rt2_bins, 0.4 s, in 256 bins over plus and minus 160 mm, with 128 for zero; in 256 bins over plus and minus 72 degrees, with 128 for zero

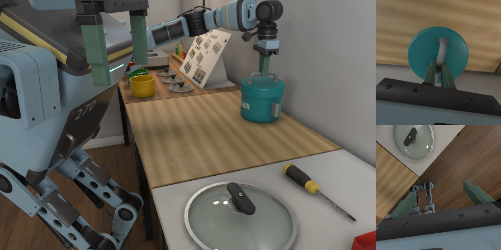R 400 -330 348, 0 0 -100, 0 -100 0, 110. L 601 347 176, 0 1 -100, -42 91 1, 13. Base. Camera 593 -690 438, -24 87 -43, 97 26 -2

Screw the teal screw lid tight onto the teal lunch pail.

0 128 128 128 128 128 128 0 127 129 128 128 128 82 254 128 128 128
